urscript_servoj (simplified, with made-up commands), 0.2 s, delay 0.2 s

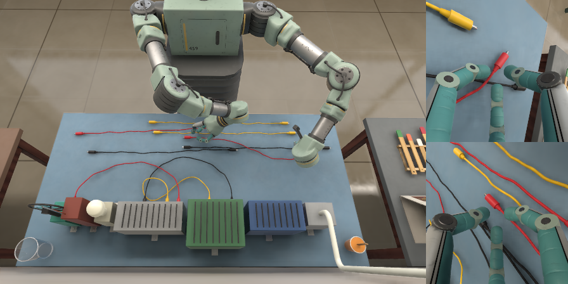R joints 92 -15 -124 93 142 -119 55, 353 -30 45, 0 -68 -73, 0 73 -68, 23, tips 0 -20 146, 17 10 146, -17 9 147. L joints 91 47 -124 82 136 -123 41, 396 457 41, -54 40 -73, -59 44 68, 23, tips 0 19 146, 17 -9 147, -17 -10 147. Torso joints 378. Base. Camera 861 31 1007, -44 1 -90, 0 100 1
right: servoj([1.6088, -0.2623, -2.1680, 1.6266, 2.4821, -2.0799, 0.9607])
right: rq_move(213)
right: set_thumb([0.000, -0.020, 0.146])
right: set_index([0.017, 0.010, 0.146])
right: set_middle([-0.017, 0.009, 0.147])
left: servoj([1.5828, 0.8153, -2.1671, 1.4383, 2.3803, -2.1509, 0.7074])
left: rq_move(214)
left: set_thumb([0.000, 0.019, 0.146])
left: set_index([0.017, -0.009, 0.147])
left: set_middle([-0.017, -0.010, 0.147])
set_torso([0.378])
set_base([0.000, 0.000, 0.0000])

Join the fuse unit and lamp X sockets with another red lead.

right: servoj([1.6070, -0.2567, -2.1700, 1.6315, 2.4766, -2.0777, 0.9603])
right: rq_move(214)
right: set_thumb([0.000, -0.019, 0.146])
right: set_middle([-0.017, 0.010, 0.147])
left: servoj([1.5839, 0.8108, -2.1681, 1.4378, 2.3835, -2.1509, 0.7100])
left: rq_move(213)
left: set_index([0.017, -0.009, 0.146])
set_base([0.000, 0.000, 0.0001])
